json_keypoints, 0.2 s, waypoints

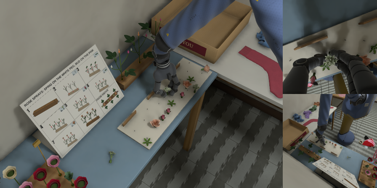R 293 -877 36, -12 13 -98, -98 -16 10, 8, tips 0 -18 176, 15 11 178, -15 14 178. Base. Camera 730 -60 1183, -22 -58 -78, -94 35 0
{"arm": {"points": [307.7, -892.5, 154.4, 306.3, -875.2, 34.9, 279.2, -879.7, 37.8], "thumb": [0.0, -17.8, 176.3], "index": [15.2, 10.6, 178.1], "middle": [-15.2, 13.9, 178.0]}, "base": [0.0, 0.0, 0.000]}

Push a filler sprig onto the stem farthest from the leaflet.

{"arm": {"points": [307.8, -892.5, 154.3, 302.7, -875.9, 35.1, 283.0, -879.1, 37.2], "thumb": [0.0, -13.8, 176.3], "index": [15.2, 7.7, 178.2], "middle": [-15.2, 8.9, 178.0]}}
